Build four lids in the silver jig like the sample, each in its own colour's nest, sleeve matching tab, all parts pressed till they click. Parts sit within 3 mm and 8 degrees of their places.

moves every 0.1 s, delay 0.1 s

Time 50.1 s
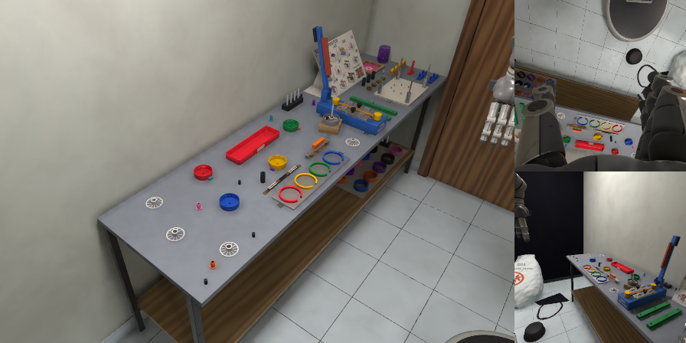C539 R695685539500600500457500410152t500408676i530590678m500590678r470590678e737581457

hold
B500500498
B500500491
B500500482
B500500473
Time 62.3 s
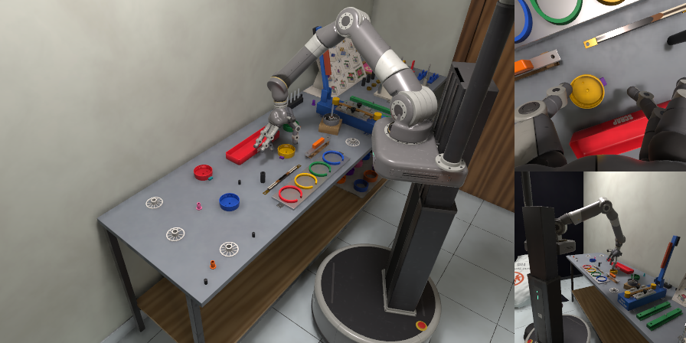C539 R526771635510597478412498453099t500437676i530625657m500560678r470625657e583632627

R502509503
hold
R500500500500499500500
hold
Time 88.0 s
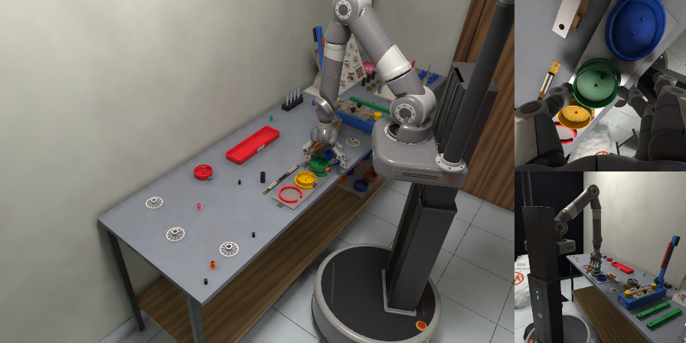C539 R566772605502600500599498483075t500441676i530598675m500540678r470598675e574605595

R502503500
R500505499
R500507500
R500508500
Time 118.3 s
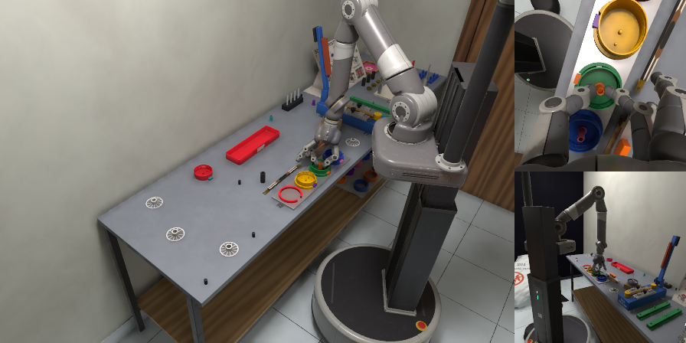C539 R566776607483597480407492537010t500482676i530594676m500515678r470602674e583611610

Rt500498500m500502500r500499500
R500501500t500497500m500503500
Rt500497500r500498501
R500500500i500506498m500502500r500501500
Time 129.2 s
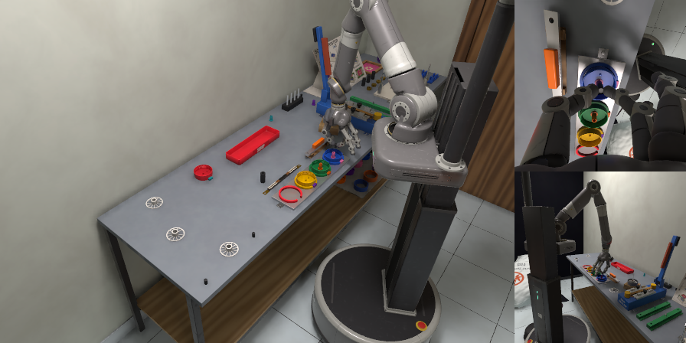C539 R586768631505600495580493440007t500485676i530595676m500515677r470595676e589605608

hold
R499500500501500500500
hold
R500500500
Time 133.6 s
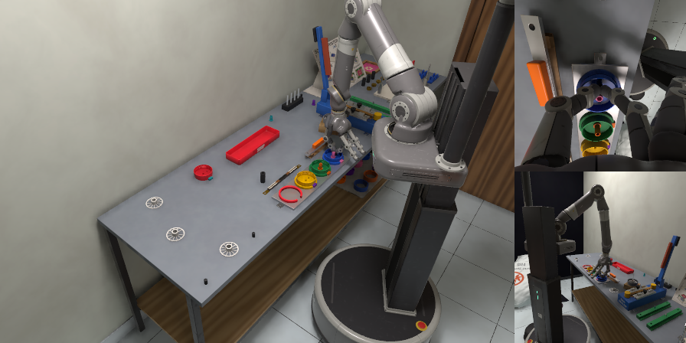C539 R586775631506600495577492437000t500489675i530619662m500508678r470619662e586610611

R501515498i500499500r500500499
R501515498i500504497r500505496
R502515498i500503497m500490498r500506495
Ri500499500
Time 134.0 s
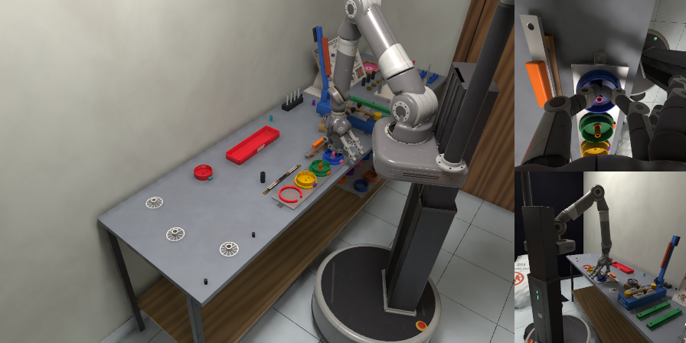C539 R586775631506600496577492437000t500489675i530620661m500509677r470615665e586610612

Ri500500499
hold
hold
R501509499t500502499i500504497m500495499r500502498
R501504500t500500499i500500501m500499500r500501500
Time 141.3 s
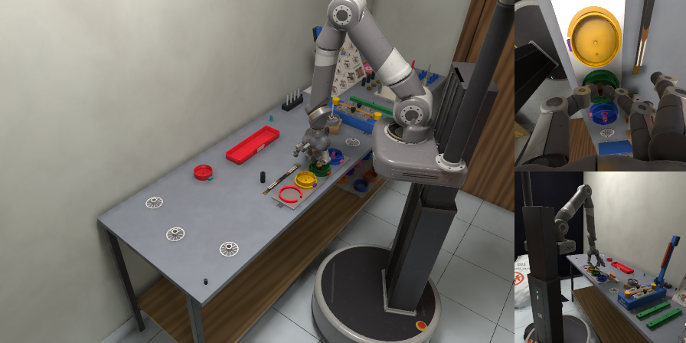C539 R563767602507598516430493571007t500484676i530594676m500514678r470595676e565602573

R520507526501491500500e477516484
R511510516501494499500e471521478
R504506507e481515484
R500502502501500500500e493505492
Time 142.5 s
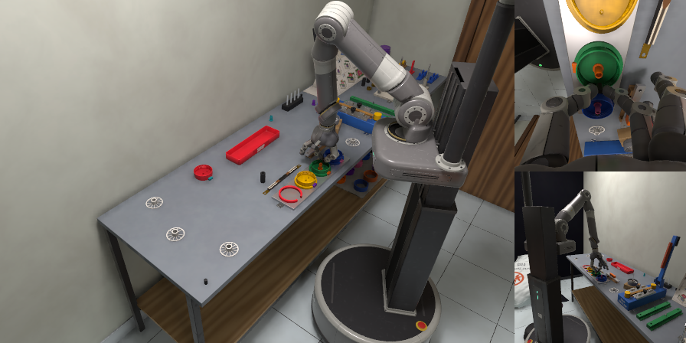C539 R569772610506598518424493564007t500484676i530594676m500514678r470595676e554611566

R500507498
R500504499
R500503500
R501504500
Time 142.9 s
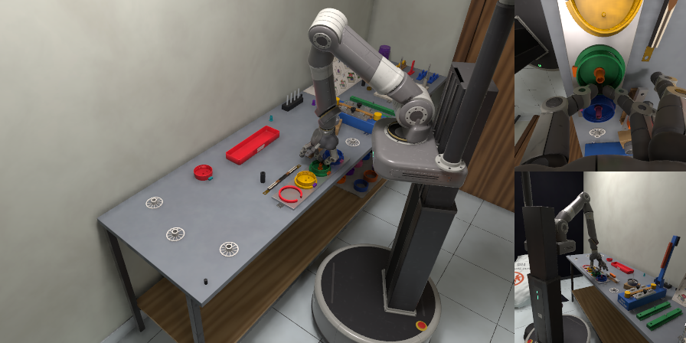C539 R569774609506598519424492564007t500484676i530594676m500514678r470595676e550614563

R500505500
R500504500
R500504500
hold
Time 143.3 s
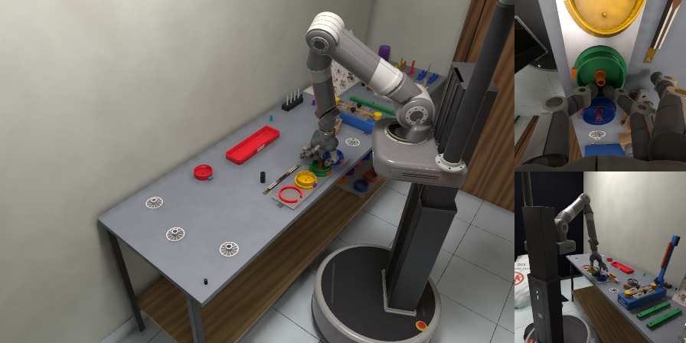C539 R569776609506598519424492564007t500484676i530594676m500514678r470595676e548617562

hold
hold
R501500500t500505498m500492497
Rt500502499m500497499
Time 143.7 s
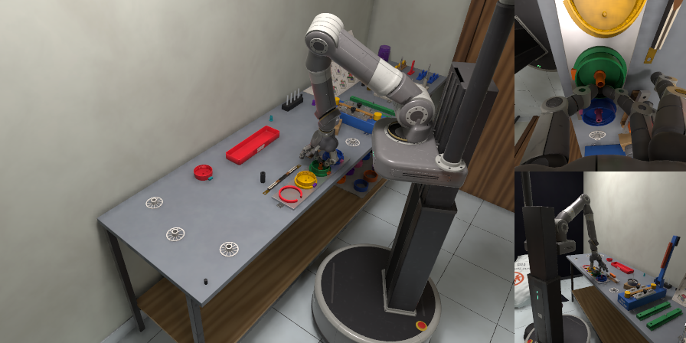C539 R569776609506598519424492564007t500484676i530594676m500514678r470595676e548617562

Rt500499500m500501500
R500501500t500498500m500502500
Rt500497500m500502500
hold
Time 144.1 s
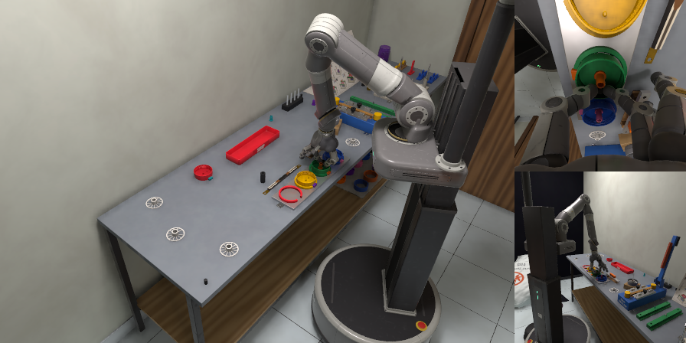C539 R569776609506598519424492564009t500483675i530594676m500515678r470595676e548617562

Ri500504498r500504498
R501497500t500497501m500502500
R501493500
R501490501497500504500t500497501m500502500
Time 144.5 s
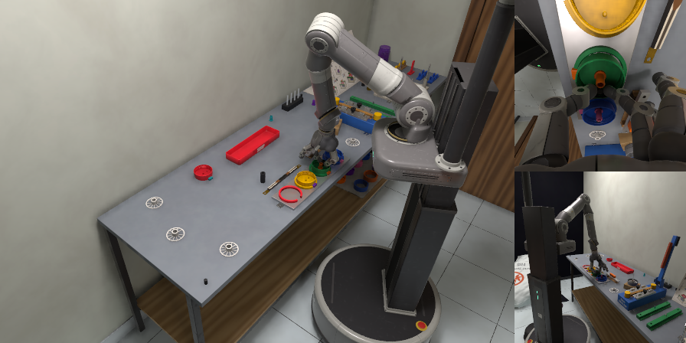C539 R569775609506598519424492564012t500481675i530597674m500517678r470598675e549616562

R501490502494500507500m500501500
R501494503495500505500i500504499r500503498
Rt500501500i500515492r500514492
Rt500501500i500518489r500518489
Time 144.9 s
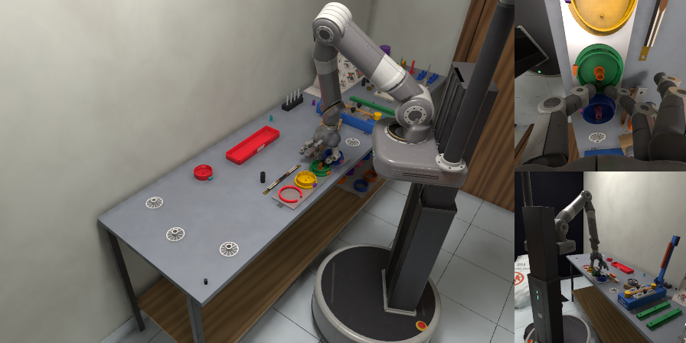C539 R569772610499599512424491564014t500480676i530603672m500518678r470602672e554611569

Ri500518488r500519488
Rt500504500i500515489m500496500r500515488
Rt500505500i500510492r500509492
R500501500t500505500m500496500
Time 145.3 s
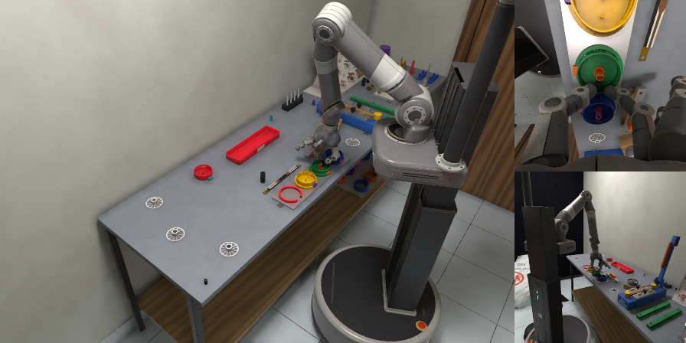C539 R569772610499599513424491565011t500482676i530622660m500516678r470621660e554611569

Rt500505500m500495500
Rt500505500
Rt500505500m500495500
R500501500t500504500m500495500
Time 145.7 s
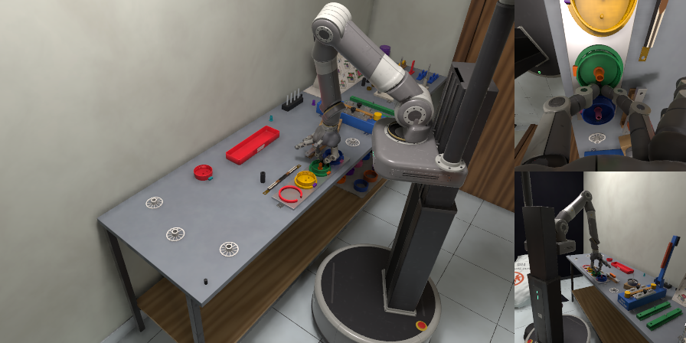C539 R569772610499599513424491565000t500488676i530625657m500511678r470624657e554612569

R500503500t500504499i500499501m500495498r500500501
R500506500t500514494i500495504m500479490r500497503
R501509499t500510495i500493506m500485493r500493506
R501510499t500504498i500492506m500495498r500493506
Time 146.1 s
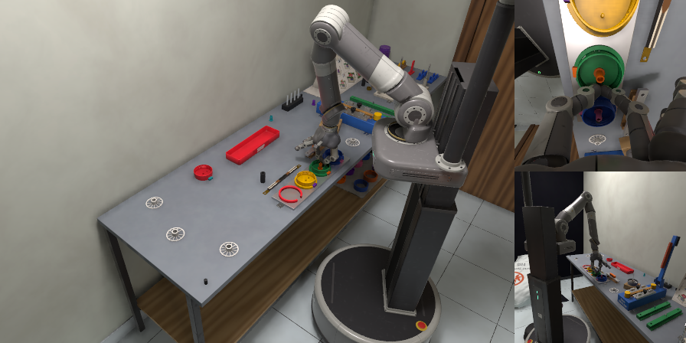C539 R569774610499599513424491565000t500491675i530621660m500509678r470622659e552614569

R501513499t500504499i500492506m500492498r500492506
R501515499i500493505m500492498r500492506
R501515499i500497503r500495503
Ri500501500r500499500
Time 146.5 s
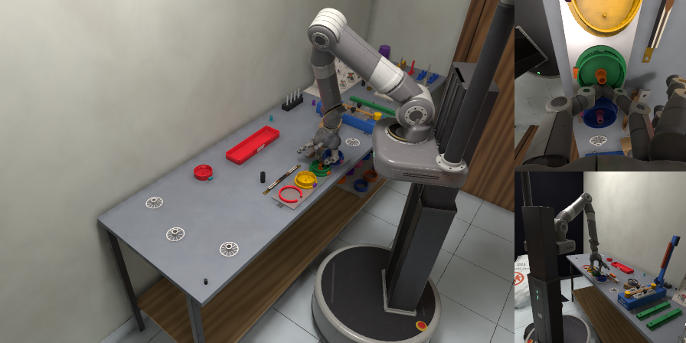C539 R570775609498599513424490565000t500492674i530613666m500511677r470613666e550616568

R500515500i500503498r500503498
hold
hold
Ri500502499r500501499e491514506
Re496510515
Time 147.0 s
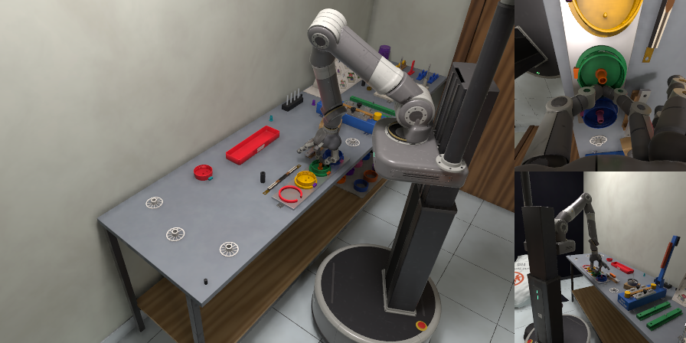C539 R570775609498599513424490565000t500493674i530617664m500512677r470616664e551615568

Re501507521
Ri500503498r500501499e502507522
Re501508522
Re500509521
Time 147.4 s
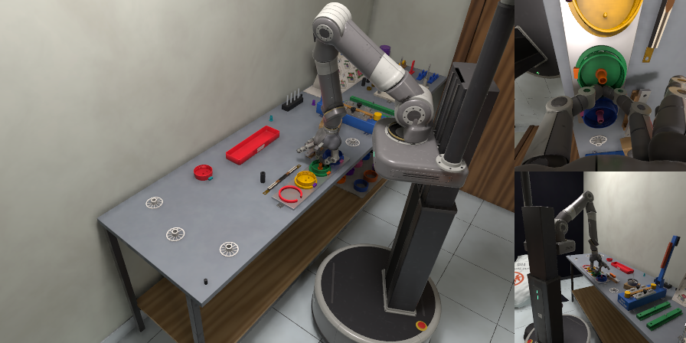C539 R570775609498599514424490565000t500493674i530619662m500512677r470617663e556612576

Re499510519
Re499511518
R499515500e499511517
Rm500490498e498511516
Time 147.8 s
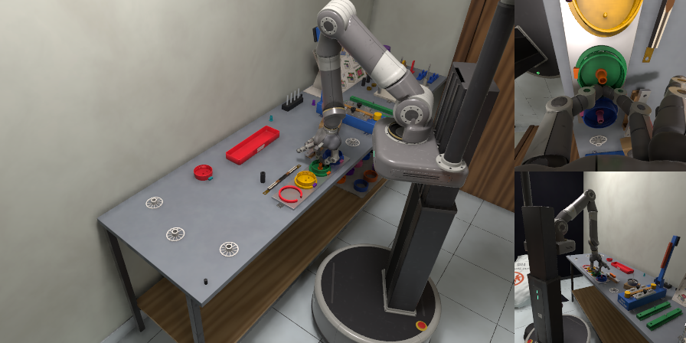C539 R570775609499599513424490565000t500493674i530619662m500512677r470617663e560610582

R499511501t500498501i500503497m500494499r500502499
R498506501t500486502i500505496m500507501r500504497
R498499501t500475502m500518501r500506495
R498493502t500474502m500522502r500506495
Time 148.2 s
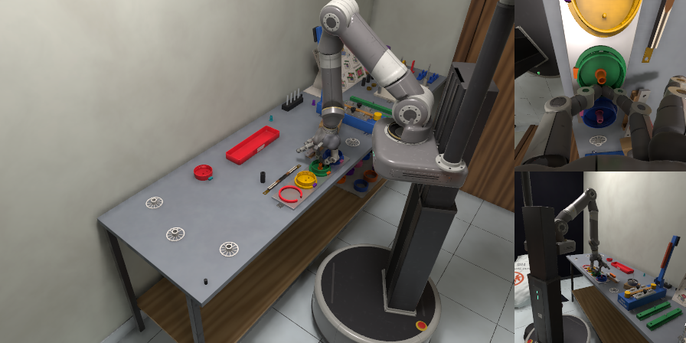C539 R569775609499599513424491565009t500484675i530620661m500516677r470620660e562609584

R501485503500502500500t500478501i500505496m500516501
R504482504499506500500t500483500i500504496m500511500
R509485510498514501500t500491500i500503497m500504500
R514490518498522501500t500499500m500501500
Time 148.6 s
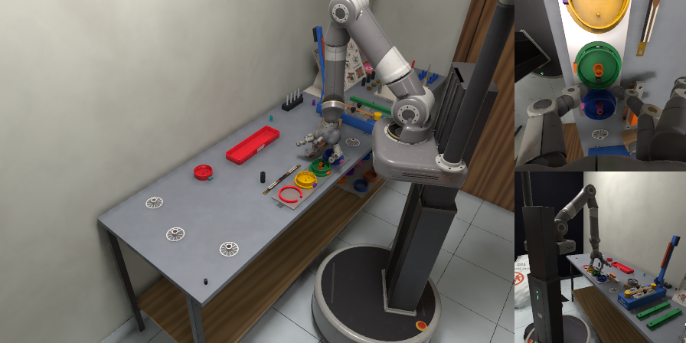C539 R571768612500599512432491573048t500462676i530624657m500533678r470625656e572602587

R517494523498527501500t500503500
R518496525498529502500
R520498525498529502500
R521499525498529502500
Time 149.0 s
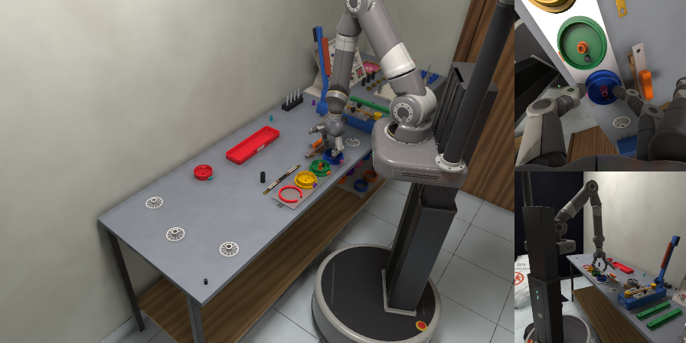C539 R579766623502600508470493595045t500464676i530625657m500533678r470625656e586600599

R520500525499529503500t500501500
R520500524499530503500
R520500524500530502500
R520501524500529502500
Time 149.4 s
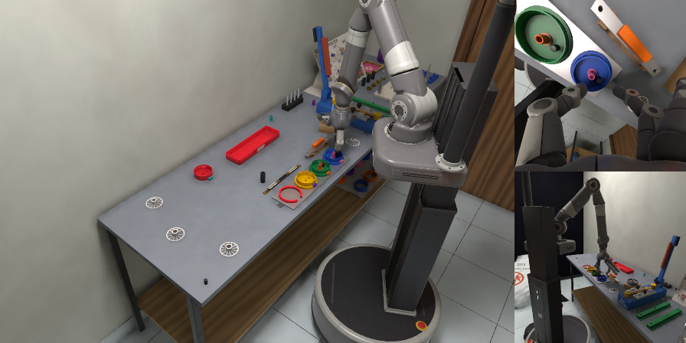C539 R588765634501600506516494598045t500465676i530625657m500533678r470625656e597601607

R520501525500529503500
R520500525501529503500
R521500524501529503500
R520500523501529502500
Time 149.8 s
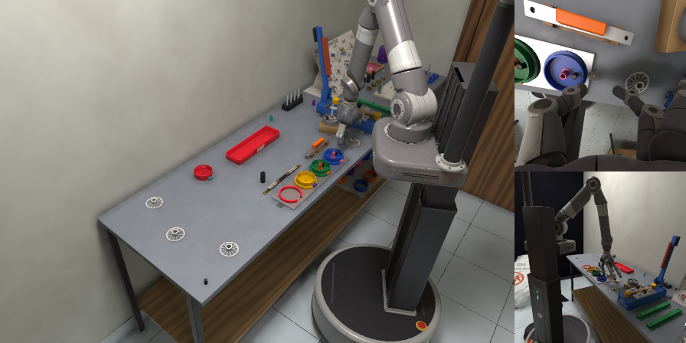C539 R597766645499600506559496581045t500465676i530625657m500533678r470625656e606602613

R520501524501529502500
R520502524502529502500
R520503523502530502500
R519505523503530502500
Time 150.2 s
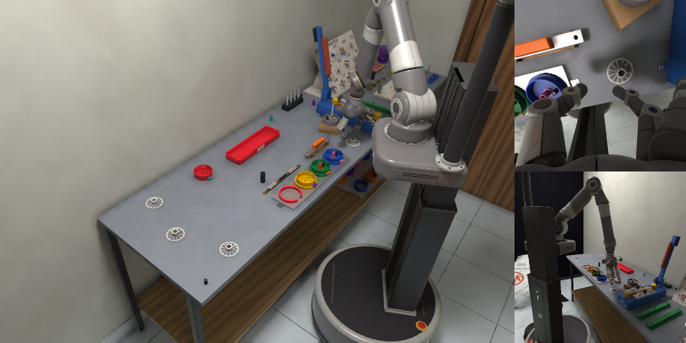C539 R606766655499600508589497546045t500465676i530625657m500533678r470625656e611604617

R518510522503529501500
R515515519502528501500
R510518512502523501500
R504518505502517500500
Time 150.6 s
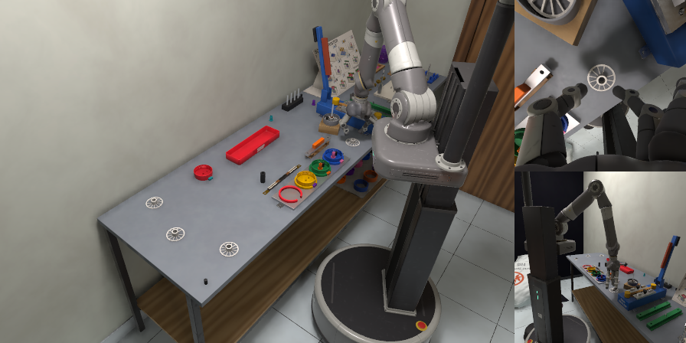C539 R613772664501599511600498505045t500465676i530625657m500533678r470625656e610611622

R501513500502510500500
hold
hold
hold
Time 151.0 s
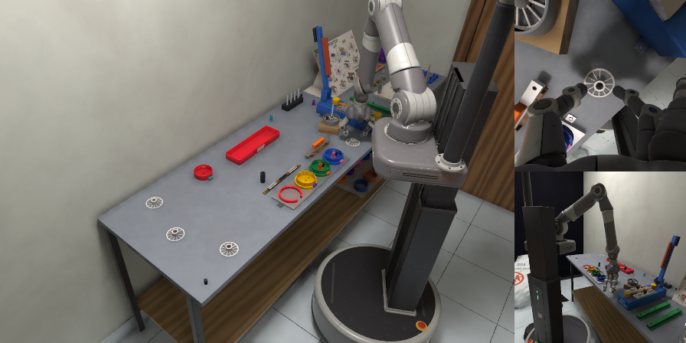C539 R613776664502599512600498496045t500465676i530625657m500533678r470625656e609613624

hold
hold
R500500500
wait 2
R500506499t500505500m500495500
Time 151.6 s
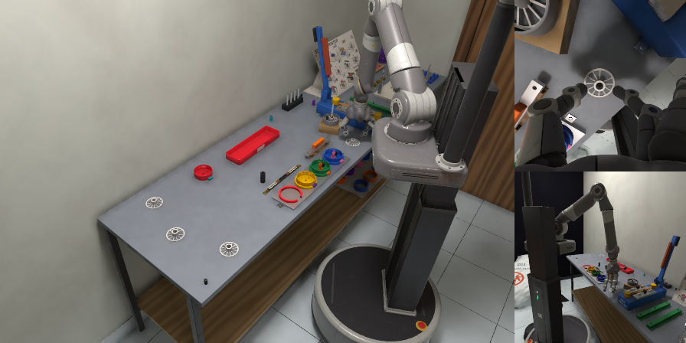C539 R613776664502599512600498496045t500465676i530625657m500533678r470625656e609613624

R500512499
R500513500t500505500m500495500
R500511500t500505500m500495500
R499507499t500505500m500495500
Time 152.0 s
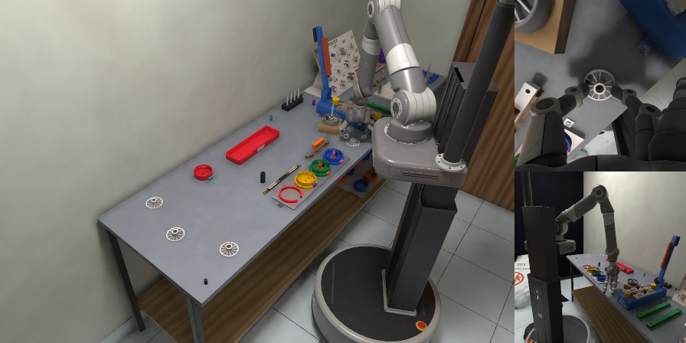C539 R613781664502599512600498496034t500470676i530625657m500527678r470625656e610618628

Rt500505500m500495500
R500500500t500505500m500495500
Rt500505500m500495500
Rt500505500m500495500
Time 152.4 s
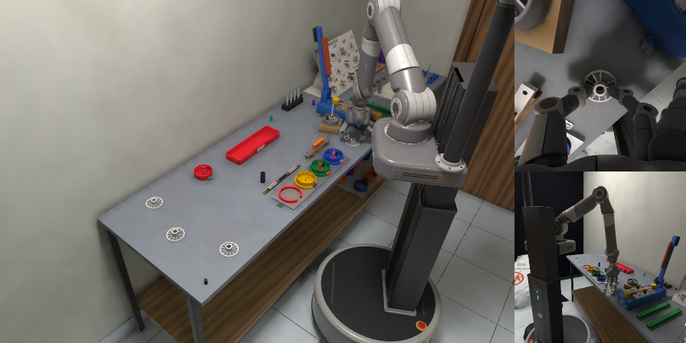C539 R613782664502599512600498496023t500476676i530625657m500522678r470625656e610618628

Rt500505500m500495500
R500499500t500502499i500499501m500496498r500499501
R500490500t500505498i500494505m500490496r500494505
R499479498t500508496i500493506m500485493r500493506
R493468491500502500500t500509496i500493506r500493506
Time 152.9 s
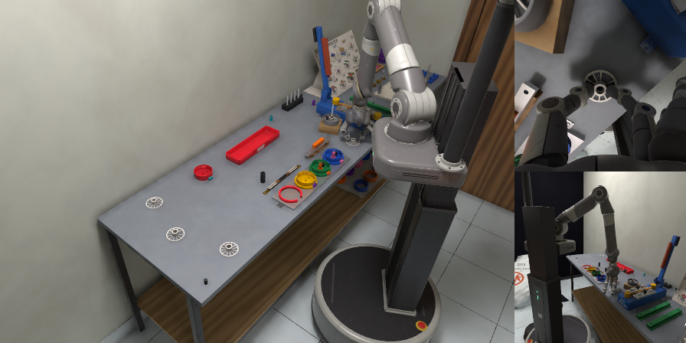C539 R613780664502599512600498496020t500477676i530624658m500520678r470624658e609617627

R486463483500503499500t500510496i500492506m500486495r500492506
R474471470500503499500t500510497i500492506r500492506
R465483458499504500500i500492506r500492506
R462493453499504500500i500492505r500492505
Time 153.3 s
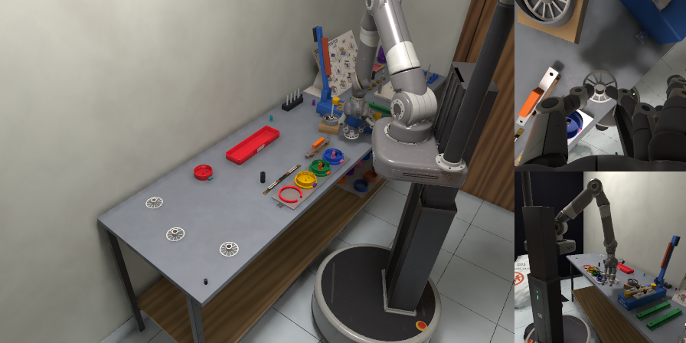C539 R606766656503599513600498493018t500477675i530614665m500519677r470614665e602604614

R461499453500504500500i500492505r500492505
R464502455500503500500i500492505r500492505
R468504460500503500500i500492505r500492505
R477508472
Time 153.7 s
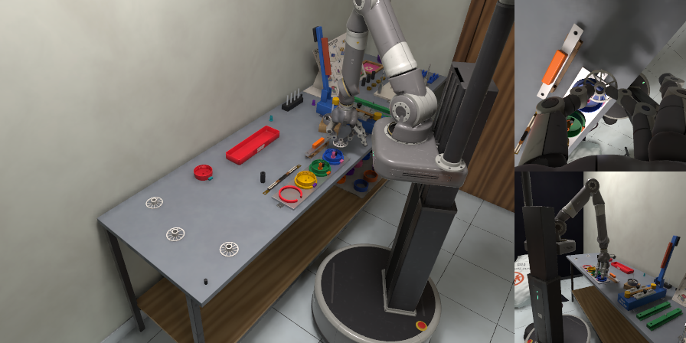C539 R588765633504599512599498486018t500478676i530604672m500519677r470604672e585600599

R487510484499501500500
R494507493
hold
hold
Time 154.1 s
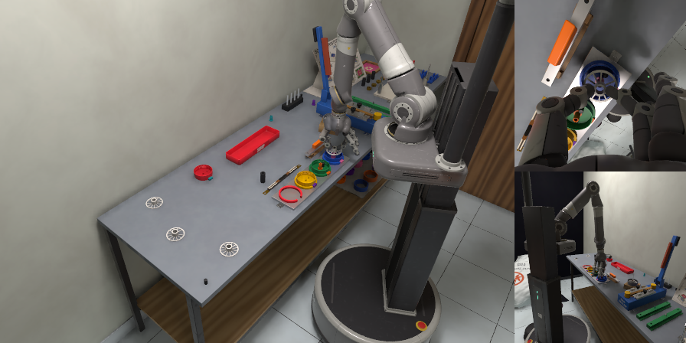C539 R582768626504599512599498484018t500478676i530599675m500519677r470599675e582602599

hold
hold
hold
hold
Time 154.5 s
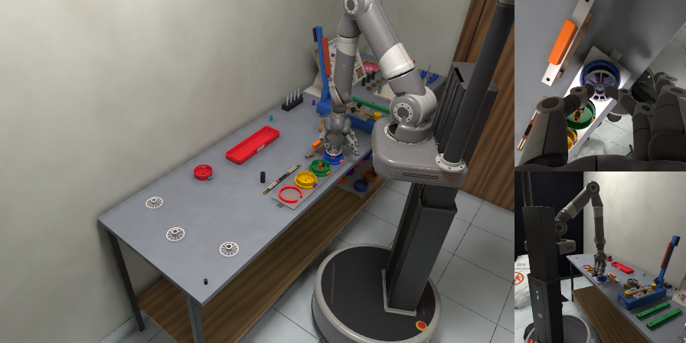C539 R582768626504599512599498484018t500478676i530599675m500519677r470599675e582602599

R502503501500500502500
R503505502501499505500
R502506502
R500507501
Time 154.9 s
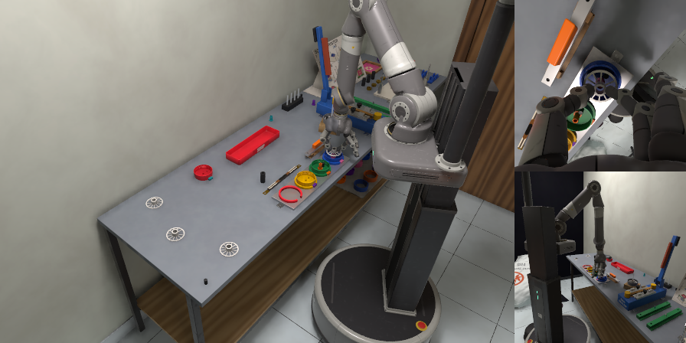C539 R583769627500599512599502485018t500478676i530599675m500519677r470599675e588603604

R498510499e499509510
R500511500e498510511
R501511501e499510511
R500511500e500510511
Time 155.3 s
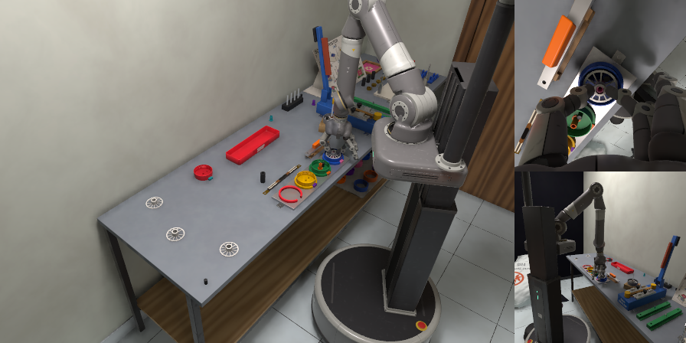C539 R583774627499599512599502485018t500478676i530599675m500519677r470599675e588607610

R500510499e500510510
R501510498e500510510
R502513498e500512511
R502515498
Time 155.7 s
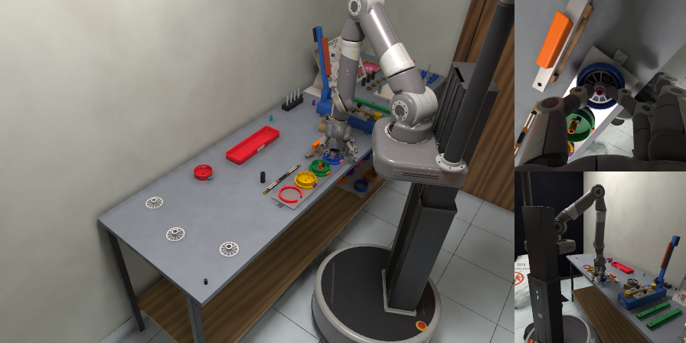C539 R583777627499599513599503485017t500477675i530599675m500518676r470599675e589609613

R501515498
R501514498
R501509499
R500503500
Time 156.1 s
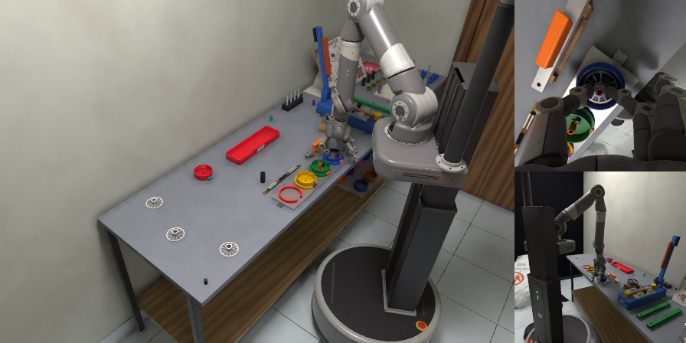C539 R583777627500599513599502485018t500477675i530599675m500518676r470599675e588610612

R500498500
R500495500
R500495500
hold
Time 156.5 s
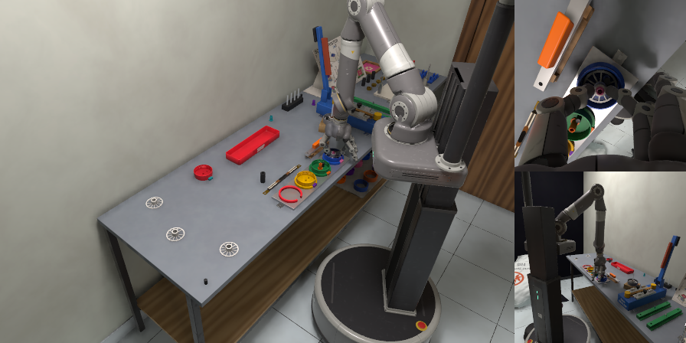C539 R583775627500599513599502485018t500478676i530599675m500519677r470599675e588608611

Rt500509497i500501499m500485495
hold
R500500500
Ri500498501
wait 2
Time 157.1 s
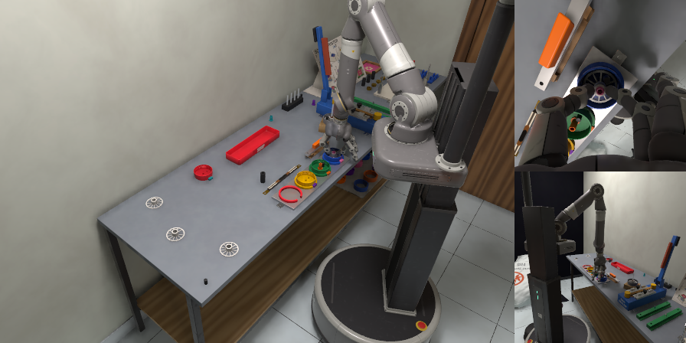C539 R583775627499599512599502485018t500478676i530599675m500519678r470599675e589608611

R500502500t500504499i500499500m500492498
R500503500t500499500i500502499m500499500
R500502500t500498500i500502499m500501500
R500501500t500497500m500503500
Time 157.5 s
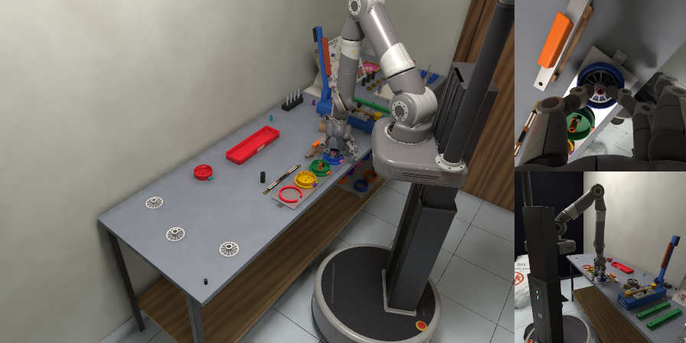C539 R583776627499599512599502485020t500476676i530598675m500520678r470599675e588609612

Rt500497500m500504500
R500499500t500496500i500508496m500505500r500507496
R500494500i500516490m500506500r500514491
R500489500t500496500i500515490m500506500r500515491
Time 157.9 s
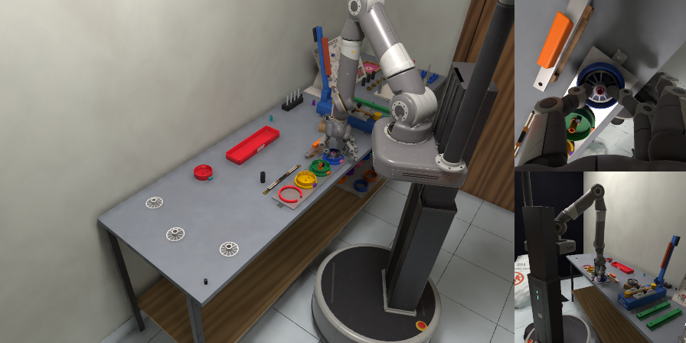C539 R583775627499599512599502485027t500474676i530603673m500523678r470602673e589608611

R500481500t500498500i500513491m500503500r500514490
R500476500i500512491m500501500r500513490
R500474500i500509493m500499500r500510492
R500477500i500505495r500507494
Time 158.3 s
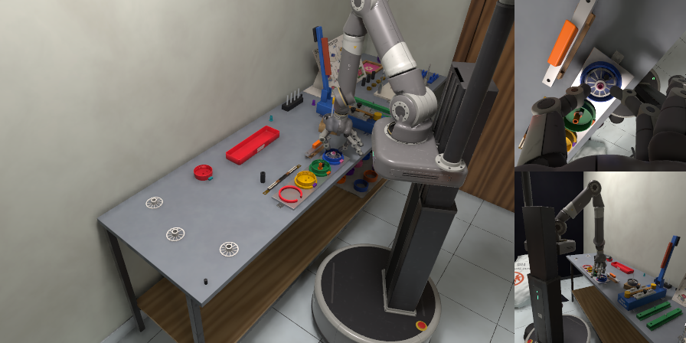C539 R583768627499599513599503485033t500471676i530619662m500528678r470617663e589602604

R500486500i500503497
hold
Ri500505496r500502498
Rr500503497
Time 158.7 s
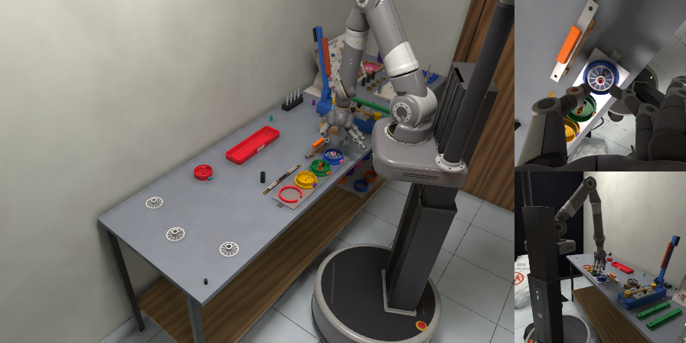C539 R583761627499599512599503485032t500471676i530621660m500527678r470622659e590597596

Ri500503497
hold
Rr500504496 B504500500
B516500500
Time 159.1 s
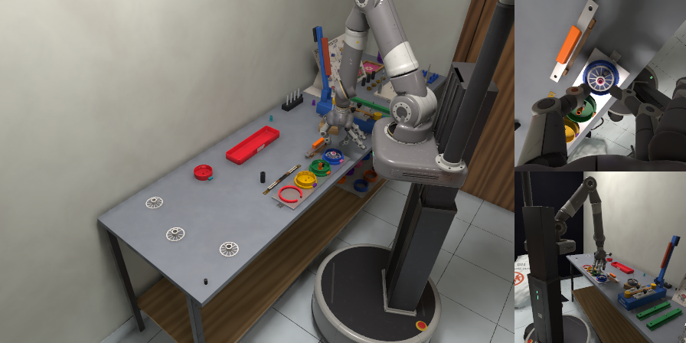C539 R583761627499599512599502485032t500471676i530625657m500527678r470622660e590597596

B530500500
B535500500
B527500500
B512500500
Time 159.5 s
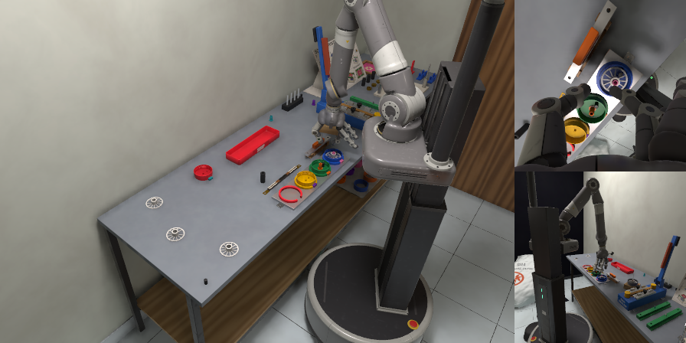C539 R570762629500599512599502485032t500471676i530625657m500527678r470622659e576597599

hold
hold
hold
hold
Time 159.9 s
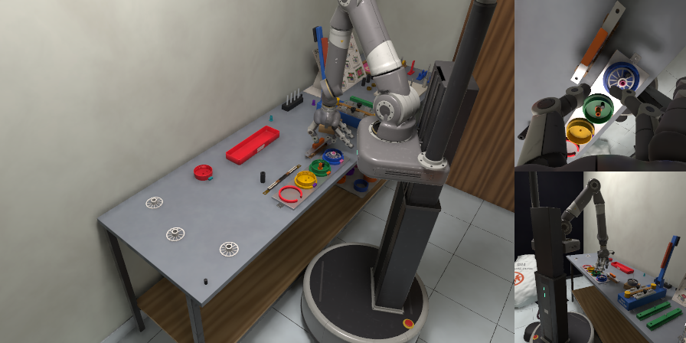C539 R569761629499599512599503485032t500471676i530625657m500527678r470622659e576597599

hold
hold
R496494499500494500500t500491500m500509500
R491488498500487500500t500483500m500517500
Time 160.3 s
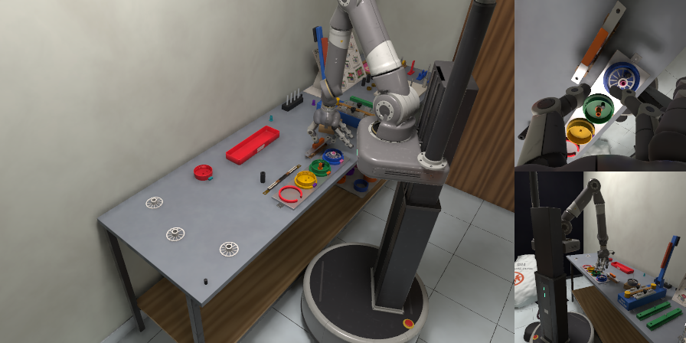C539 R569761629499599512599502486033t500471676i530625657m500527678r470622659e576596598

R484489496499480500500t500476500m500524500
R476493495499473499500t500472500m500527500
R470496494499470499500
R469498493499470499500
